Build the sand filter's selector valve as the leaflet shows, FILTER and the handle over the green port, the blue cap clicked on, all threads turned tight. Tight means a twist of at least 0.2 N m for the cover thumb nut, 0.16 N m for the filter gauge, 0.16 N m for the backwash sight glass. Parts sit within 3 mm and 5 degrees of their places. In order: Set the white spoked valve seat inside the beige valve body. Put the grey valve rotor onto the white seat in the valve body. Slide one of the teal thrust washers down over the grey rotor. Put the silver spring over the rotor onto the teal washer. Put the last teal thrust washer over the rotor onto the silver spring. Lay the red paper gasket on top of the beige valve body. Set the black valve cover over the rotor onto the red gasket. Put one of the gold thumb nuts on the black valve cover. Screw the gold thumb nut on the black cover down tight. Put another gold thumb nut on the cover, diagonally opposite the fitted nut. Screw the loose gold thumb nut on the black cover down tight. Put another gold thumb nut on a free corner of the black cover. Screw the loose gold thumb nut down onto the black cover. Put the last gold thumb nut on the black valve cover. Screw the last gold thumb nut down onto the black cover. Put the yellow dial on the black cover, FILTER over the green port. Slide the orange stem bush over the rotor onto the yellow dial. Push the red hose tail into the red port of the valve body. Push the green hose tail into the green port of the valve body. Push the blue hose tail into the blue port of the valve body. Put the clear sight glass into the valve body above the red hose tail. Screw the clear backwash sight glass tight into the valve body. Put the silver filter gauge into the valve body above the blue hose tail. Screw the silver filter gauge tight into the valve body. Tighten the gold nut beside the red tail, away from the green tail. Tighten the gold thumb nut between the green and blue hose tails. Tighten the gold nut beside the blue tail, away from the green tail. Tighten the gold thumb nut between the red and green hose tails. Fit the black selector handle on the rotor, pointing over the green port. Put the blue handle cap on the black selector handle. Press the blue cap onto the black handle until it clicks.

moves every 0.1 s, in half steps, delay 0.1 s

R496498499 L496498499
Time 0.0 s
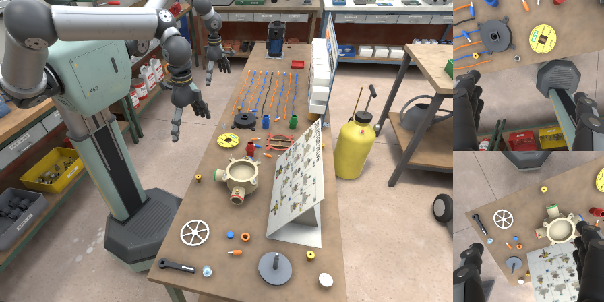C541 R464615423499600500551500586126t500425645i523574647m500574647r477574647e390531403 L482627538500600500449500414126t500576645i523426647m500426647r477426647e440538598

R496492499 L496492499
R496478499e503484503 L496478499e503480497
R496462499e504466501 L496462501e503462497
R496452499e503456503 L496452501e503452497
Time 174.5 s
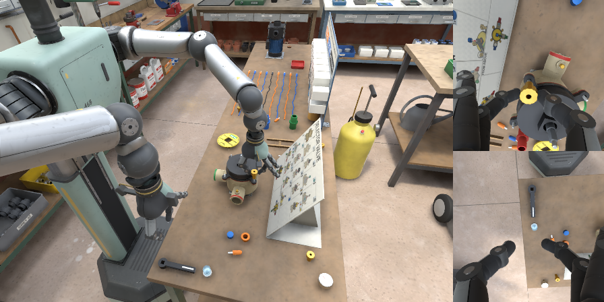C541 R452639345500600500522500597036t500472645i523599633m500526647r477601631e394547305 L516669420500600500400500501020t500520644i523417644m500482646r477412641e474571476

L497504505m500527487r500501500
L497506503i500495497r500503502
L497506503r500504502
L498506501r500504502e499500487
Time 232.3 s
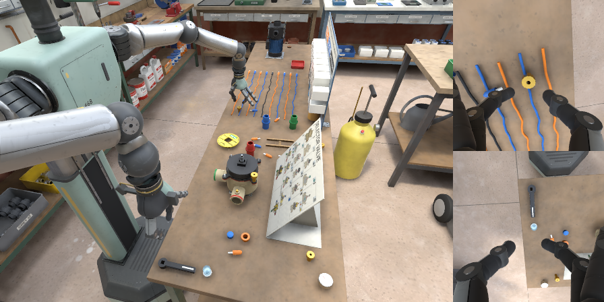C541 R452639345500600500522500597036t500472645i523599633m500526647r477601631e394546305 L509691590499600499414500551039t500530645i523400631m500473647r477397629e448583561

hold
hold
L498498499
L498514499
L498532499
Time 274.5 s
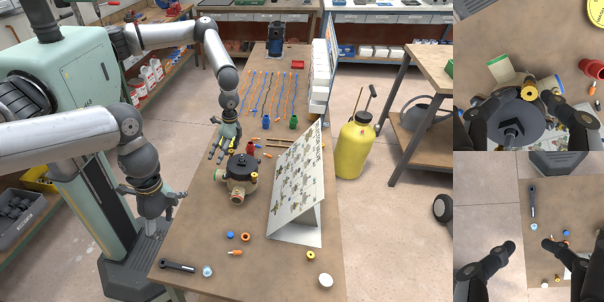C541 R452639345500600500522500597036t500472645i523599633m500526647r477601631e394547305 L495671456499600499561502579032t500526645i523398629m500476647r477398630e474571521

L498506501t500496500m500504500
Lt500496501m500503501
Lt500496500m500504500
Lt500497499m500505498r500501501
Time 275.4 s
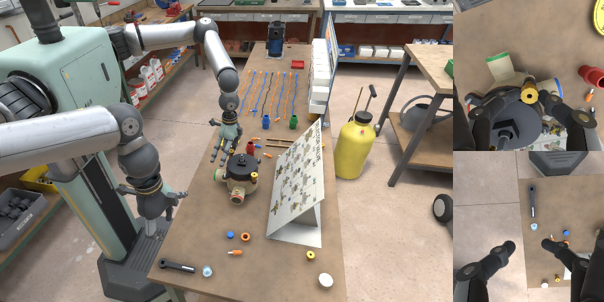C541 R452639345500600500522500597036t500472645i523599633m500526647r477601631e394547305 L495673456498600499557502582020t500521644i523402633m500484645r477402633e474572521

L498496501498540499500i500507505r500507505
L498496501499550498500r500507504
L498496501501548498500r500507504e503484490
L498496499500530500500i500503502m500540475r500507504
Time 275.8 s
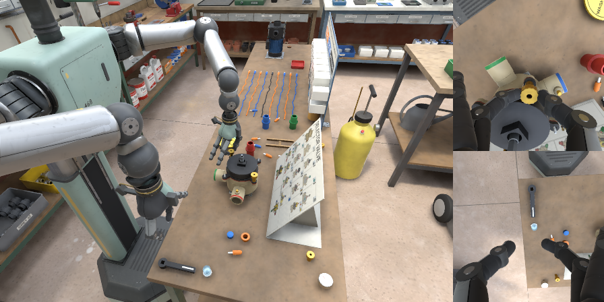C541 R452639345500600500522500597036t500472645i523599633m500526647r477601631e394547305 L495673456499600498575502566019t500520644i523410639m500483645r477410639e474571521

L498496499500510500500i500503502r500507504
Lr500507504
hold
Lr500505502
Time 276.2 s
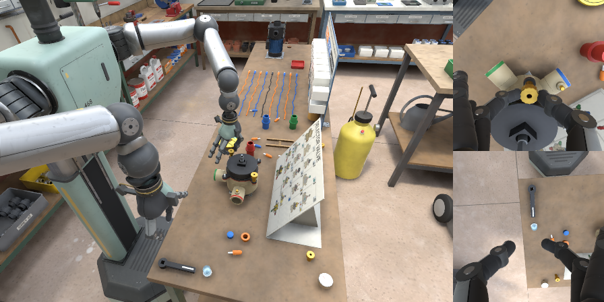C541 R452639345500600500522500597036t500472645i523599633m500526647r477601631e394547305 L495673456498600499583502556019t500520644i523413641m500483645r477417643e474570520

hold
hold
L498494499
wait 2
L496494499500522500500
L496494501500542500500
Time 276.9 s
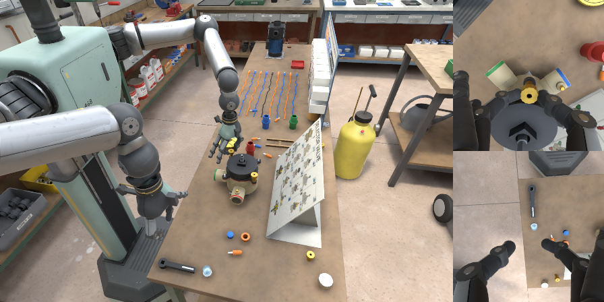C541 R452639345500600500522500597036t500472645i523599633m500526647r477601631e394547305 L495673456498600499584502555019t500521644i523413641m500484645r477423645e474570520

L498494501501550498500
L498494501499546498500
L498494501498530499500
L498494501500512500500
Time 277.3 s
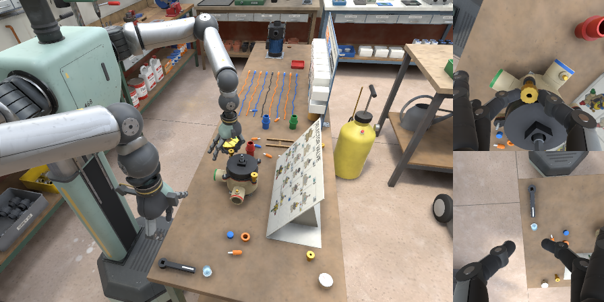C541 R452639345500600500522500597036t500472645i523599633m500526647r477601631e394547305 L495672456499600498597502525020t500521644i523413641m500483645r477423645e474568520

hold
hold
L498494501501520498500
L497494503501540498500
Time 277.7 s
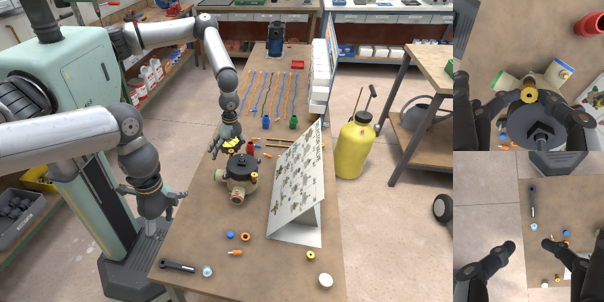C541 R452639345500600500522500597036t500472645i523599633m500526647r477601631e394547305 L495672456498600499598502521020t500521644i523413641m500483645r477423645e474568519

L497494503500548500500
L497494503500544500500
L498494499498528499500
Le501492496
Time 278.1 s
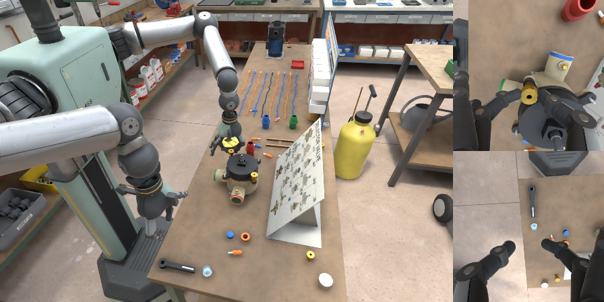C541 R452639345500600500522500597036t500472645i523599633m500526647r477601631e394547305 L495672456498600499599502489019t500520644i523413641m500484645r477423645e474566519

hold
hold
Lt500478490m500531483
L498494499501498498500t500492498m500512496
L498492499500496500500t500501500m500500501
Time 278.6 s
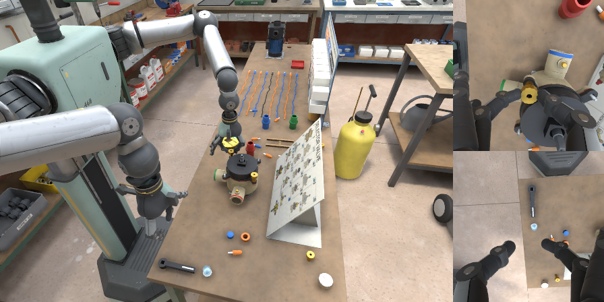C541 R452639345500600500522500597036t500472645i523599633m500526647r477601631e394546305 L495672456498600498599501487019t500520644i523413641m500484645r477423645e474565519

L496492499500496500500m500499500
Lt500501499
L498496501500498500500m500500499
L499498504500498500500t500502500m500498499
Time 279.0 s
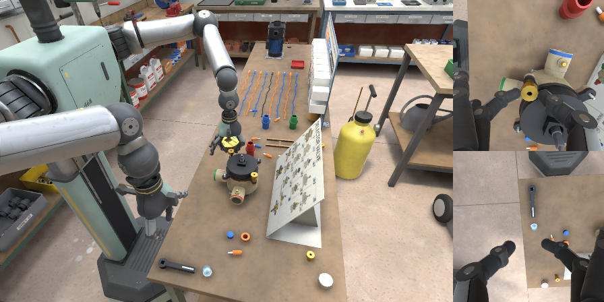C541 R452639345500600500522500597036t500472645i523599633m500526647r477601631e394546305 L495671456499600498599501489023t500522644i523413641m500481646r477423645e474565519

Lt500503500
Lm500498499
Lt500501500i500496498m500497500r500494497
Li500492494m500497501r500487493
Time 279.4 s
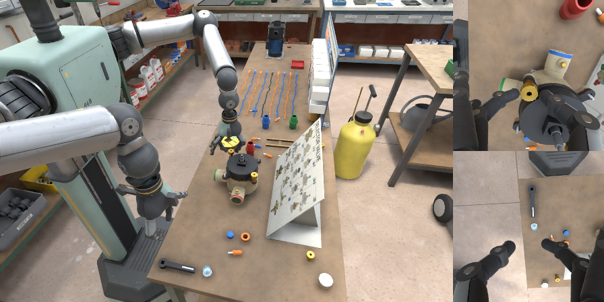C541 R452639345500600500522500597036t500472645i523599633m500526647r477601631e394546305 L495671456499600498600501490028t500525644i523413641m500479645r477423645e474565519

Lt500501501i500489492m500497501r500486492
L498500501i500492494r500486492
L497502503i500492494r500489492
Lr500490493
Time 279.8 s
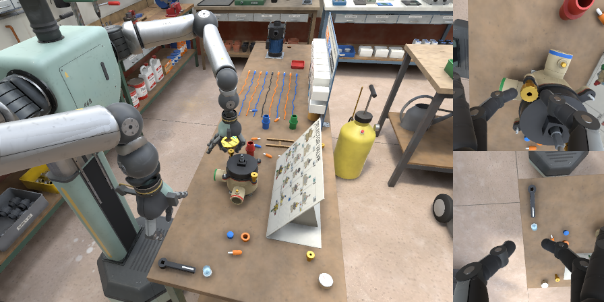C541 R452639345500600500522500597036t500472645i523599633m500526647r477601631e394546305 L495671456499600499600501490031t500526645i523404635m500477646r477407636e474565519

Li500496496r500493494
Li500496496r500495496
hold
L500496500500478500500r500497497
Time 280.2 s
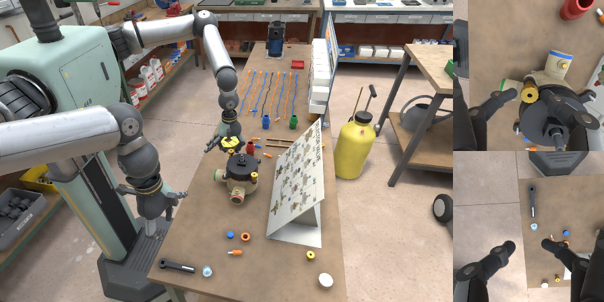C541 R452639345500600500522500597036t500472645i523599633m500526647r477601631e394546305 L495672456499600499600501490032t500526645i523402633m500476646r477400632e474565519

L500492500500442500500i500493494
L500492500500416500500
L500496500500408500500i500496496e500514500
L498498501502406501500r500497498
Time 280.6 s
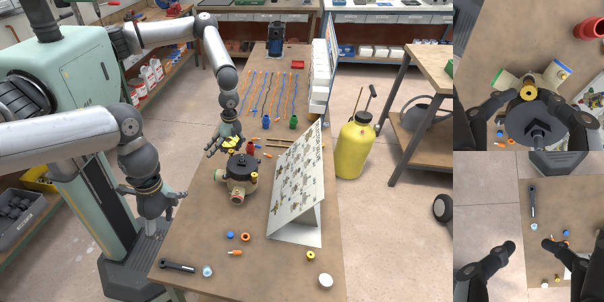C541 R452639345500600500522500597036t500472645i523599633m500526647r477601631e394546305 L495671456499600498594502535032t500526645i523398629m500476646r477400631e474567520

L498498501502406501500
L498500501500426500500t500498500m500501500
L498508501500464500500t500493498i500502502m500510497r500501501
L498508501t500497500i500499500m500502500r500499499
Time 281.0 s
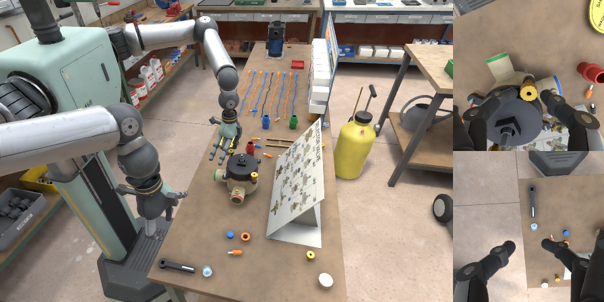C541 R452639345500600500522500597036t500472645i523599633m500526647r477601631e394547305 L495671456499600499558501581031t500525645i523398629m500477646r477398630e474571521

Lt500495500m500503501
Lt500496499i500499500m500505499
Lt500484494i500504504m500523490r500502501
Lt500474488i500506505m500537479r500504503
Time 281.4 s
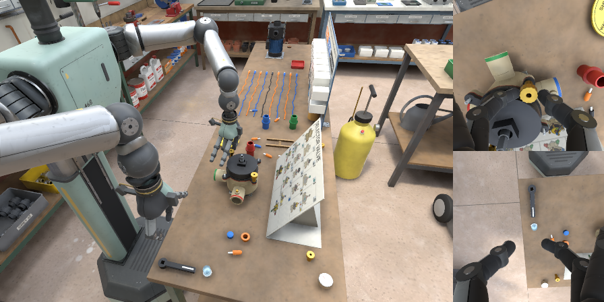C541 R452639345500600500522500597036t500472645i523599633m500526647r477601631e394547305 L495672456499600499557501582023t500522645i523397629m500481646r477400631e474572521

Lt500472486i500508507m500540476r500506505
L498498501498510499500t500471486i500507506m500540476r500505504
L498498501498530499500i500506504r500504503
L498498501500546500500
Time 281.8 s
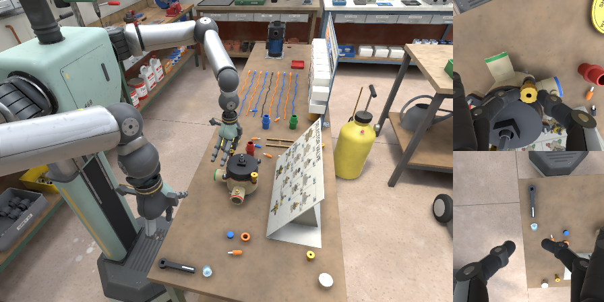C541 R452639345500600500522500597036t500472645i523599633m500526647r477601631e394547305 L495672456499600498562502579020t500520644i523407637m500482645r477407638e474572521

L498498501500550500500i500502502r500503502e503486490
L500498500500538500500
L498498499500518500500
hold
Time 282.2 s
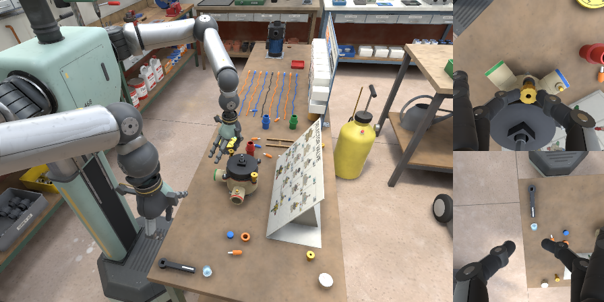C541 R452639345500600500522500597036t500472645i523599633m500526647r477601631e394547305 L495672456499600499583502556018t500519644i523412641m500483645r477411640e474570520

Li500502501r500501501
hold
L498498501500512500500
L498498501500532500500i500503502
L498498501498546499500
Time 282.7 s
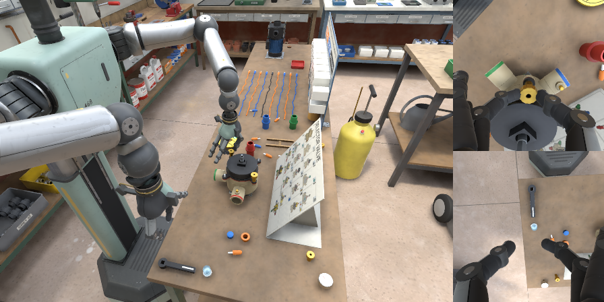C541 R452639345500600500522500597036t500472645i523599633m500526647r477601631e394547305 L495672456498600499584502554018t500519644i523413641m500483645r477412641e474569520

L498498501498550499500
L498498501501540498500
Li500499499r500499499
L498498501500506500500
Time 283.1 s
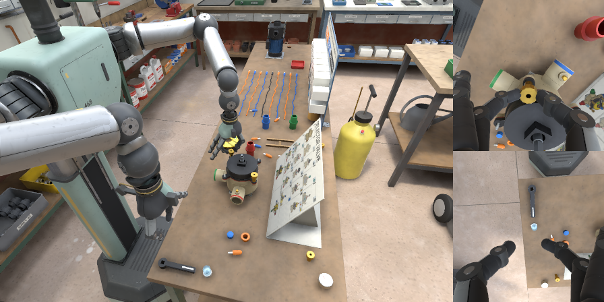C541 R452639345500600500522500597036t500472645i523599633m500526647r477601631e394547305 L495672456499600499597502525018t500519644i523416643m500483645r477413641e474568520

hold
Li500502501r500497498
Lt500486494i500501501m500522491r500497498
L498496501500500500500t500501500m500501500r500499499
Lm500499500
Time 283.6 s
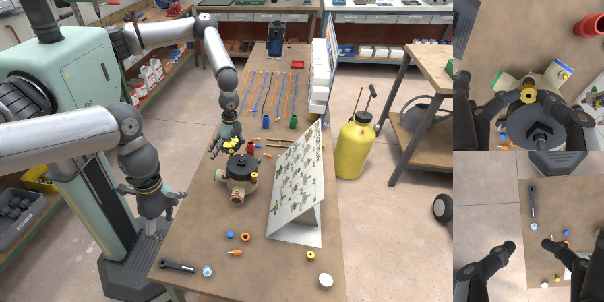C541 R452639345500600500522500597036t500472645i523599633m500526647r477601631e394547305 L495672456499600499597502523019t500519644i523416643m500483645r477416643e474568520

L498496501500498500500
L498496501t500500499
L498496501500498500500t500501500i500499499m500499500r500494497
Lt500503500i500497498m500498500r500493496
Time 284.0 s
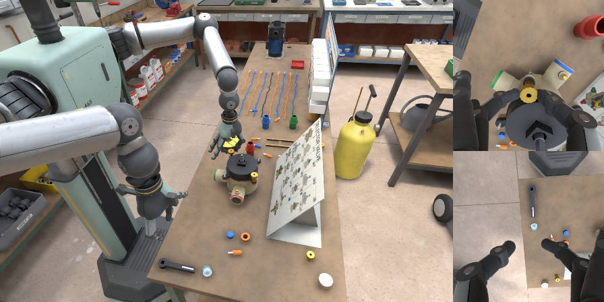C541 R452639345500600500522500597036t500472645i523599633m500526647r477601631e394547305 L495672456498600499597502524023t500522644i523416643m500481645r477420645e474568520

Lm500497500r500493496
Lm500498500
Li500493496m500498500r500492495
Lt500501501i500490493m500498501
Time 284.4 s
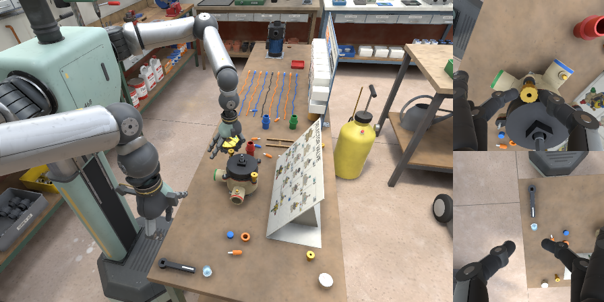C541 R452639345500600500522500597036t500472645i523599633m500526647r477601631e394547305 L495672456498600499597502525028t500524644i523413641m500478646r477413641e474568520

L496486514501488498500t500502501r500489492
L491466535501470498500i500492494m500498501r500492494
L485448556500452500500i500492494r500495496e480472555
L482438570500440500500r500496496e471456563
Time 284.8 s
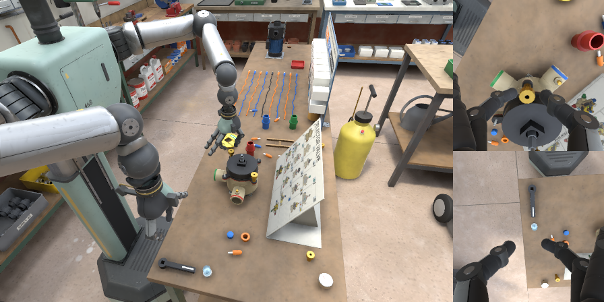C541 R452639344500600500522500597036t500472645i523599633m500526647r477601631e394547305 L494667461499600499592501539031t500525645i523403634m500476646r477404635e473566524

L480430576500432500500r500495496e464452569
L482428578502432501500i500497497r500494495e460452568
L483434574502436501500e457452561
L483440564502440501500i500497497r500498498e457452553
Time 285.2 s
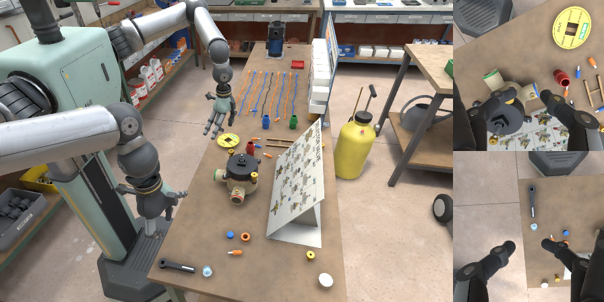C541 R452639345500600500522500597036t500472645i523599633m500526647r477601631e394547305 L490652477500600499563501578032t500526645i523400631m500476647r477398630e465557539

L486448554502450501500i500496497e463464540
L488456545502460501500e471482534
L489466534500468500500i500497497r500498498e476492527
L493474527500476500500i500499499e480488520
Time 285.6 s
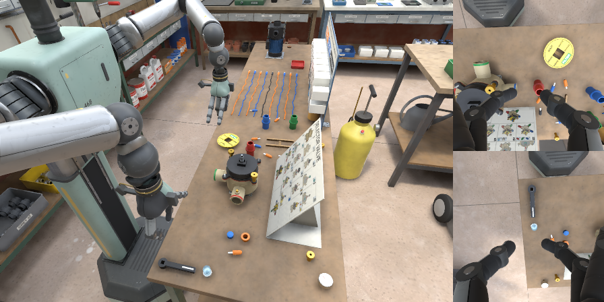C541 R452639345500600500522500597036t500472645i523599633m500526647r477601631e394547305 L488642488500600500532500595032t500526645i523398629m500476647r477400631e456549549

L495484519502484501500e490488508
L496492509e498492499
Lr500497497
L498498499500500500500
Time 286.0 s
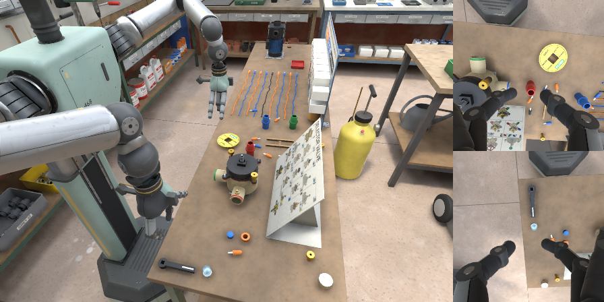C541 R452639345500600500522500597036t500472645i523599633m500526647r477601631e394547305 L487639491500600500523500597032t500526645i523397629m500476647r477400631e452547552

hold
B500499503
B499497513
B499495528
B498492542
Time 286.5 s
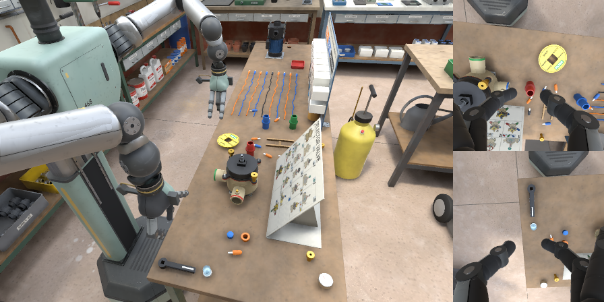C541 R454639346500600500521500598036t500472645i523599633m500526647r477601631e396547305 L486639492500600500521500598032t500526645i523397629m500476647r477400631e451547553

B498489554
B497487563
B497486569
B497485574
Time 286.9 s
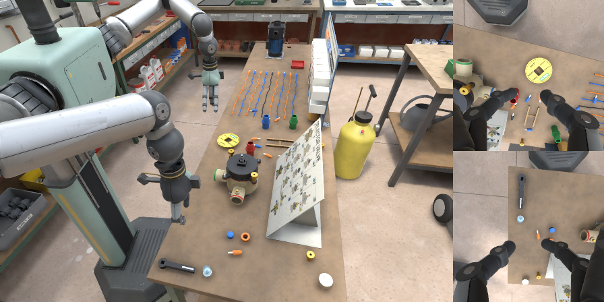C541 R466639357500600500506500600036t500472645i523599633m500526647r477601631e414547308 L476639507500600500506500600032t500526645i523397629m500476647r477400631e431547562

B497485573
B497486568
B497487564
B498489554
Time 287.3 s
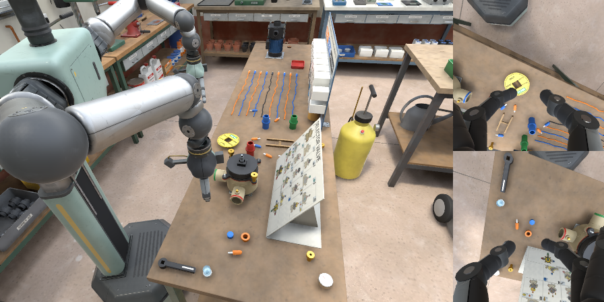C541 R479639376500600500484500599036t500472645i523599633m500526647r477601631e440547317 L457639525500600500485500599032t500526645i523397629m500476647r477400631e401547569

B498492543
B499495529
B499497515
B499498508
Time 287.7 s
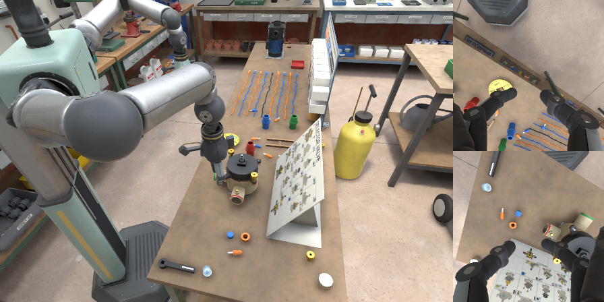C541 R486639389500600500471500596036t500472645i523599633m500526647r477601631e455547326 L443639533500600500472500596032t500526645i523397629m500476647r477400631e383547570

B498498515
B496496530
B494493545
B492491557
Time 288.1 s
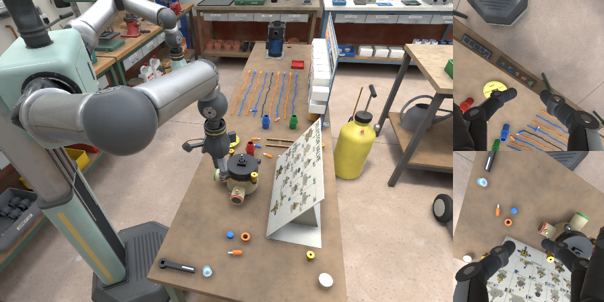C541 R487639395500600500466500594036t500472645i523599633m500526647r477601631e459547330 L438639536500600500467500594032t500526645i523397629m500476647r477400631e375547569

L496498499 B491490565
B490489570
B490488573
B490489573
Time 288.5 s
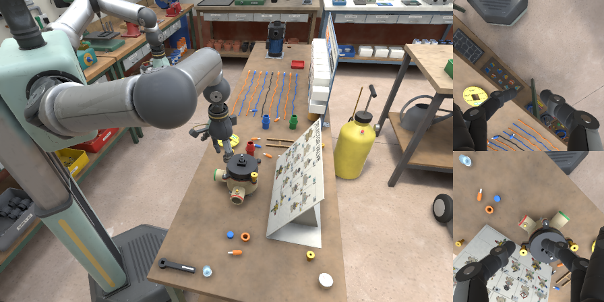C541 R489639415500600500449500586036t500472645i523599633m500526647r477601631e474547345 L414639545500600500450500586032t500526645i523397629m500476647r477400631e346547565

B491490568
B492491560
B493492551
B495494537
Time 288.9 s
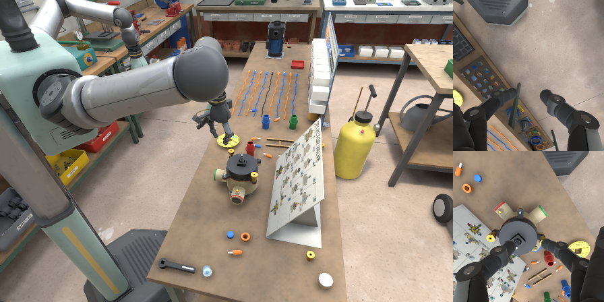C541 R487639437500600500433500574036t500472645i523599633m500526647r477601631e486547366 L386639548500600500433500574032t500526645i523397629m500476647r477400631e316547555

B497496523
B499499509
hold
hold
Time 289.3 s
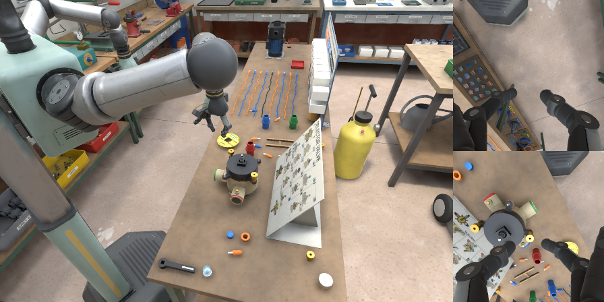C541 R485639444500600500427500568036t500472645i523599633m500526647r477601631e490547374 L376639548500600500428500569032t500526645i523397629m500476647r477400631e306547549

hold
hold
hold
hold
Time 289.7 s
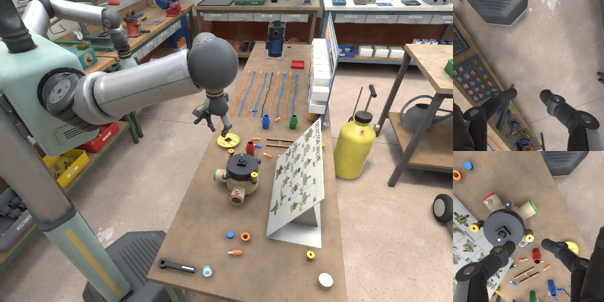C541 R485639445500600500427500568036t500472645i523599633m500526647r477601631e490547374 L376639549500600500428500569032t500526645i523397629m500476647r477400631e306547550

hold
R502502494500504500500
R509512473503520503500t500498500m500502500
R520524447507540506500
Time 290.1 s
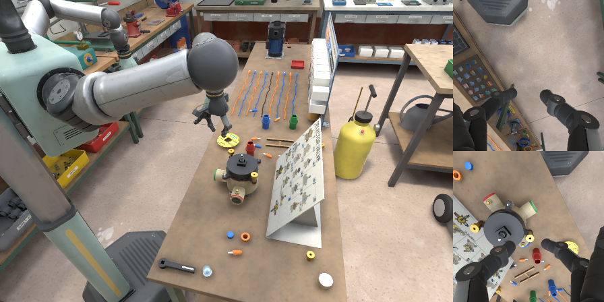C541 R485639444500600500428500569036t500472645i523599633m500526647r477601631e490547374 L376639548500600500428500569032t500526645i523397629m500476647r477400631e306547550

R530534425509556506500
R535540414509566506500
R535542414510568509500
R534542416510568509500
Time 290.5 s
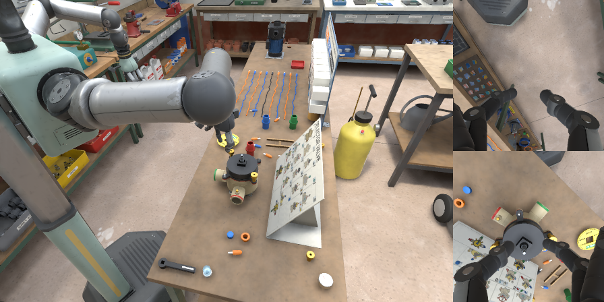C541 R491646430496600506459493591040t500471645i523599633m500528647r477601631e487558355 L376639548500600500428500569032t500526645i523397629m500476647r477400631e306547550

R532542417510568509500
R529542419509568506500
R531542419509568506500
R531540419509568506500e441540433
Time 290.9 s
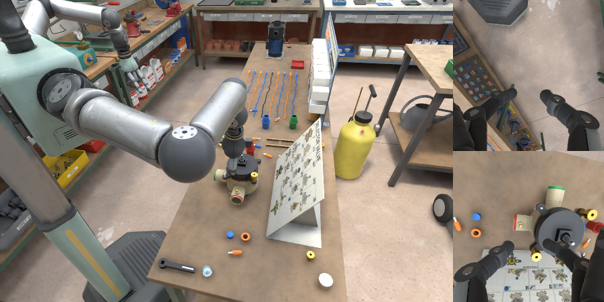C541 R499656412496599516511485598040t500470645i523599633m500528647r477601631e476572333 L377639548500600500428500569032t500526645i523397629m500476647r477400631e306547550

R530540417511568507500e437528438
R529538419509566506500e439522447
R529538419508568508500
R526536422511568507500
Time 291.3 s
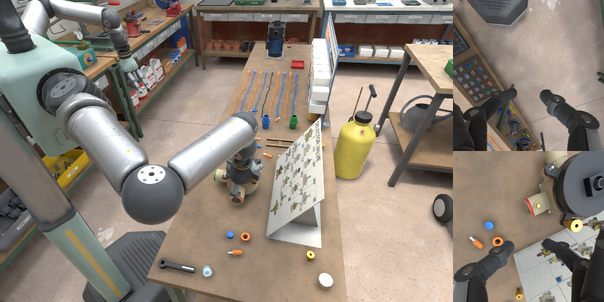C541 R506665394500597523558481579040t500470645i523599633m500528647r477601631e463580320 L376639548500600500428500569032t500526645i523397629m500476647r477400631e306547550

R527538420511568507500
R526538422509566506500e451522473
R524534430507562506500e461524482
R523532434507560506500e467522485
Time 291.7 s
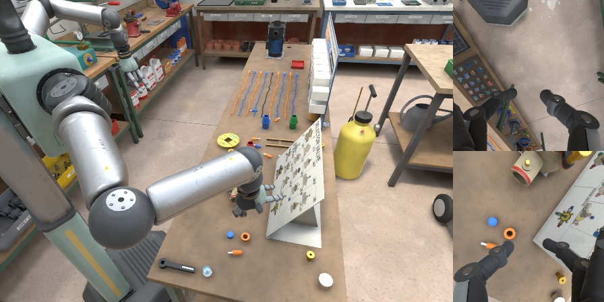C541 R512673377508596528590481539040t500470645i523599633m500528647r477601631e451584312 L376639548500600500428500569032t500526645i523397629m500476647r477400631e306547550

R524528440507554506500e474516489
R527526443507550506500e486516496
R543518453503536505500e513504507
R561512462501526504500e542496521
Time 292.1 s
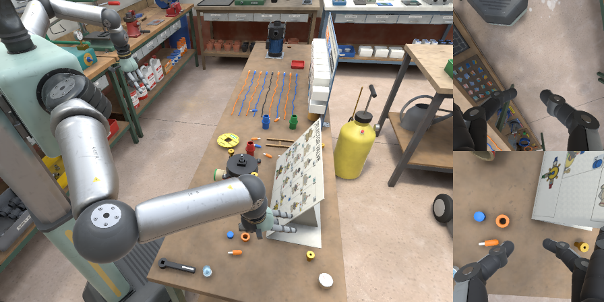C541 R518680363515595528599485498040t500470645i523599633m500528647r477601631e446588310 L377639548500600500428500569032t500526645i523397629m500476647r477400631e306547550

R579512465498524506500e562482533
R587512460498524508500e581462546
R585510460498522506500e585450553
R580508463500522506500e581452562
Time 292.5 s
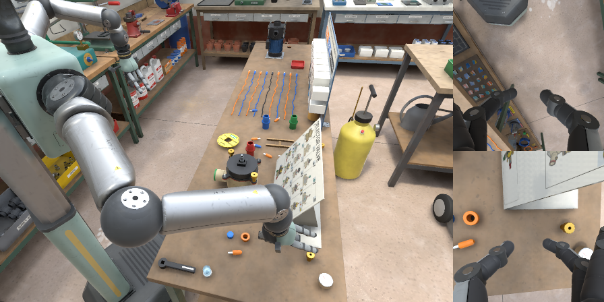C541 R534684355516596525597490479040t500470645i523599633m500528647r477601631e458584317 L377639548500600500428500569032t500526645i523397629m500476647r477400631e306548550

R568510468498520506500e572470564
R565506473499516504500
R565502488497508505500
R563500504492502508500e569514601
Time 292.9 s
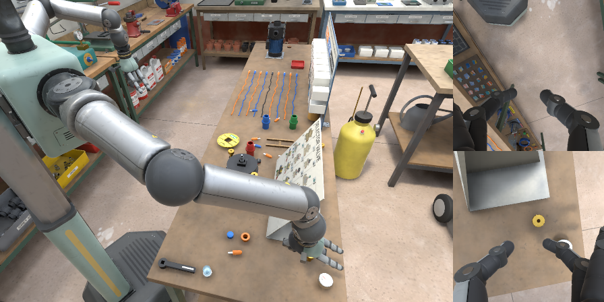C541 R551686348515596522593494465040t500470645i523599633m500528647r477601631e474577330 L377639548500600500428500569032t500526645i523397629m500476647r477400631e306547550

R552504524489498510500e561534607
R531514531491496512500
R510518525494496509500
R495520511
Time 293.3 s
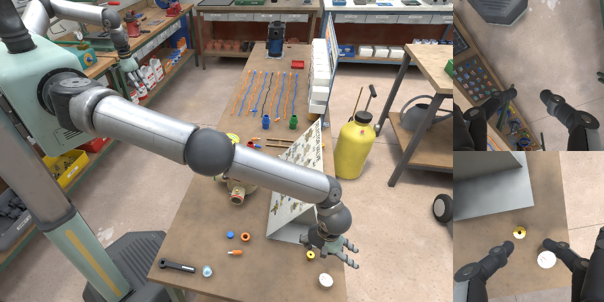C541 R562688352507598517594500465040t500470645i523599633m500528647r477601631e487583353 L377639548500600500428500569032t500526645i523397629m500476647r477400631e306547550

R490510497
R493500496
hold
hold
